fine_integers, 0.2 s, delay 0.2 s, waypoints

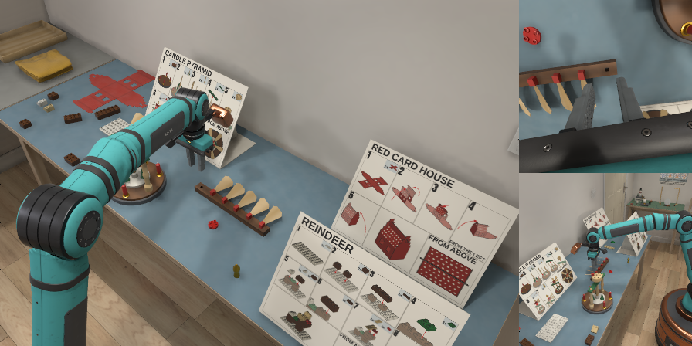R 837 74 129, -1 0 -100, 20 98 0, 30. Base. Camera -66 -524 1081, 68 29 -68, 40 -91 1
83722,7433,12944,-3198,-31199,-25,2958,0,0,0

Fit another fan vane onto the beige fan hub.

84216,1939,6475,-4531,-31113,-91,2958,-14,-93,0
